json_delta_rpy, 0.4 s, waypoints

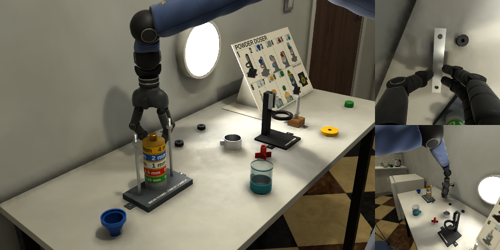R 911 -85 56, 0 0 -100, -83 -56 0, 17, tips 0 -21 176, 15 19 178, -15 19 177. Base. Camera -2 564 604, 69 -60 -41, -66 -75 -2

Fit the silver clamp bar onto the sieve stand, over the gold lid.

{"arm": {"position": {"x": -61.8, "y": 42.5, "z": 131.6}, "rotation": {"roll": -1.3, "pitch": -1.0, "yaw": -8.5}, "grip": 0.02, "thumb": {"thumb_x": 0.0, "thumb_y": 26.2, "thumb_z": -12.8}, "index": {"index_x": 0.0, "index_y": -21.8, "index_z": -8.9}, "middle": {"middle_x": 0.0, "middle_y": -20.7, "middle_z": -8.8}}}
